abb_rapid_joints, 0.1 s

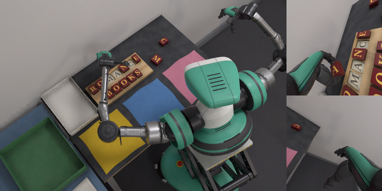R joints 73 77 -12 118 -100 100 -149, 495 -348 179, 0 0 -100, 100 0 0, 96, tips 15 -12 123, 21 106 124, 4 106 125, -13 107 122, -28 104 102. L joints 129 70 -94 100 83 -66 2, 629 332 99, 11 21 -97, -90 44 0, 45, tips 14 -18 124, 23 -78 125, 6 -78 125, -10 -43 56, -22 -42 51. Torso joints 88. Base. Camera -265 517 1520, 40 -18 -90, -47 -88 -4
T_ROB_R: MoveAbsJ [73.4,76.6,-12.0,118.3,-99.6,99.7,-149.3], vmax, fine, tool0;
T_ROB_R: g_MoveTo 96.0;
T_ROB_R: Set_thumb [14.9,-12.0,123.1];
T_ROB_R: Set_index [21.1,105.6,124.2];
T_ROB_R: Set_middle [3.9,106.3,125.3];
T_ROB_R: Set_ring [-12.6,106.7,121.6];
T_ROB_R: Set_little [-28.2,104.4,102.2];
T_ROB_L: MoveAbsJ [129.2,70.4,-93.9,100.2,83.5,-65.8,1.7], vmax, fine, tool0;
T_ROB_L: g_MoveTo 45.0;
T_ROB_L: Set_thumb [14.2,-17.9,124.2];
T_ROB_L: Set_index [23.4,-77.6,125.4];
T_ROB_L: Set_middle [6.4,-78.0,124.9];
T_ROB_L: Set_ring [-9.9,-42.6,55.8];
T_ROB_L: Set_little [-21.8,-42.2,50.8];
Set_torso [88.2];
Set_base [0.0,0.0,0.0];

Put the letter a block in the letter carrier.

T_ROB_R: MoveAbsJ [73.3,76.6,-12.0,118.3,-99.6,99.6,-149.3], vmax, fine, tool0;
T_ROB_L: MoveAbsJ [129.7,69.5,-94.3,103.9,77.1,-69.2,14.6], vmax, fine, tool0;
T_ROB_L: g_MoveTo 30.3;
T_ROB_L: Set_thumb [15.0,-34.9,121.2];
T_ROB_L: Set_index [22.6,-68.4,124.2];
T_ROB_L: Set_middle [6.1,-69.6,122.9];
T_ROB_L: Set_ring [-10.4,-42.1,56.4];
T_ROB_L: Set_little [-21.1,-41.4,51.4];
Set_base [0.1,0.0,0.0];
